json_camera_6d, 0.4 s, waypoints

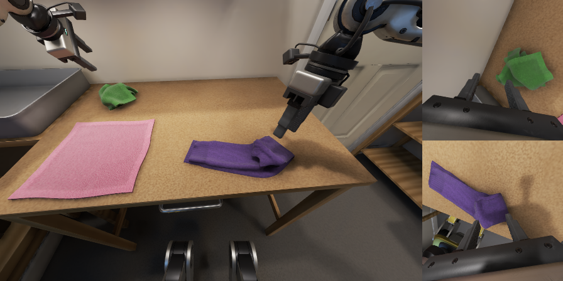R 178 -27 329, -19 76 62, 80 -24 55, 55. L -409 -275 471, -7 2 100, 25 97 -1, 55. Base. Head 0 47. Camera 423, 0 -68 -73
{"right": {"position": [0.178, -0.027, 0.329], "rotation": [-0.571, -0.598, 0.562, 0.798, -0.245, 0.551], "gripper": 0.055}, "left": {"position": [-0.409, -0.275, 0.471], "rotation": [0.965, -0.253, 0.069, 0.253, 0.967, -0.005], "gripper": 0.055}, "base": [0.000, 0.000, 0.000], "head": [0.000, 0.820]}

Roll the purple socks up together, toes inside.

{"right": {"position": [0.181, 0.014, 0.375], "rotation": [-0.597, -0.584, 0.550, 0.780, -0.264, 0.567], "gripper": 0.055}, "left": {"position": [-0.409, -0.275, 0.471], "rotation": [0.965, -0.252, 0.069, 0.253, 0.967, -0.005], "gripper": 0.055}, "base": [0.000, 0.000, 0.000], "head": [0.001, 0.820]}
